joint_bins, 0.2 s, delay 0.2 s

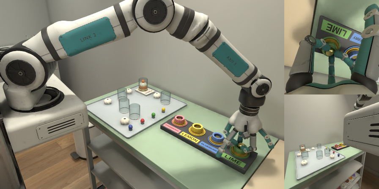R joints 31 61 68 0 51 -96, 636 -340 52, 0 0 -100, 42 91 0, 19, tips 0 -19 132, 105 -34 135, 9 11 132, -12 16 133, -105 -34 135. Torso joints 725. Base. Camera -27 -618 581, 54 71 -45, 80 -60 0

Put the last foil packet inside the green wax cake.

128 128 128 128 128 128 50 128 128 128 132 127 125 130 132 128 127 129 128 124 126 125 128 128 128 128
